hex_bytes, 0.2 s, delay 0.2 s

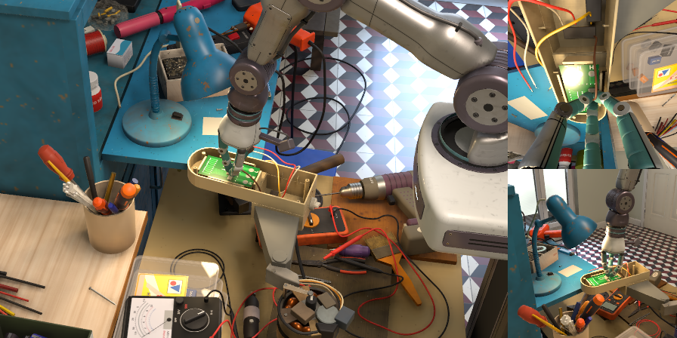R 3 1050 1127, -12 99 5, -77 -6 -64, 0, tips 0 -5 125, 6 4 125, -3 2 127. Camera 1103, 3 68 73, 100 -4 0

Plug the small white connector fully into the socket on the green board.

81180D819800800800FF2800800800800800800800800800
